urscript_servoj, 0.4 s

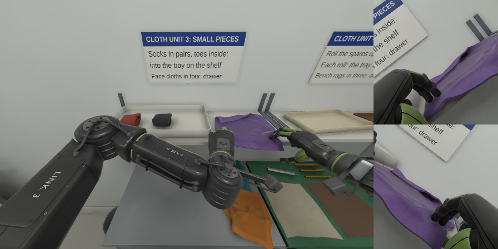R joints 89 103 -89 133 41 -19 51, 450 -336 1150, 63 17 -75, 73 21 66, 69, tips 15 3 124, 23 86 126, 6 88 125, -10 40 66, -21 39 59. L joints 98 1 -94 116 19 -98 99, 450 -136 1154, 63 -16 -76, -74 19 -65, 61, tips 15 -9 125, 24 -85 125, 6 -85 125, -10 -41 66, -21 -40 59. Torso joints 470. Base. Head 0 32. Camera 111 -3 1461, 85 0 -53, 0 -100 0
servoj([1.5536, 1.7915, -1.5481, 2.3164, 0.7134, -0.3276, 0.8841]) # right
rq_move(72) # right
set_thumb([0.015, 0.003, 0.124]) # right
set_index([0.023, 0.086, 0.126]) # right
set_middle([0.006, 0.088, 0.125]) # right
set_ring([-0.010, 0.040, 0.066]) # right
set_little([-0.021, 0.039, 0.059]) # right
servoj([1.7104, 0.0208, -1.6473, 2.0255, 0.3338, -1.7065, 1.7317]) # left
rq_move(92) # left
set_thumb([0.015, -0.009, 0.125]) # left
set_index([0.024, -0.085, 0.125]) # left
set_middle([0.006, -0.085, 0.125]) # left
set_ring([-0.010, -0.041, 0.066]) # left
set_little([-0.021, -0.040, 0.059]) # left
set_torso([0.470])
set_base([0.000, 0.000, 0.0000])
set_head([-0.0002, 0.5586])

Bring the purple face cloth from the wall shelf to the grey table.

servoj([1.5984, 1.7445, -1.5971, 2.2904, 0.6119, -0.3304, 0.9787]) # right
rq_move(92) # right
set_thumb([0.015, 0.009, 0.125]) # right
set_index([0.023, 0.085, 0.126]) # right
set_middle([0.006, 0.085, 0.125]) # right
set_little([-0.021, 0.039, 0.060]) # right
servoj([1.7087, 0.0275, -1.6485, 1.9958, 0.3164, -1.6739, 1.7225]) # left
rq_move(115) # left
set_thumb([0.016, -0.015, 0.124]) # left
set_index([0.024, -0.080, 0.125]) # left
set_middle([0.006, -0.081, 0.125]) # left
set_ring([-0.010, -0.041, 0.065]) # left
set_little([-0.021, -0.040, 0.060]) # left
set_base([0.000, 0.000, -0.0001])
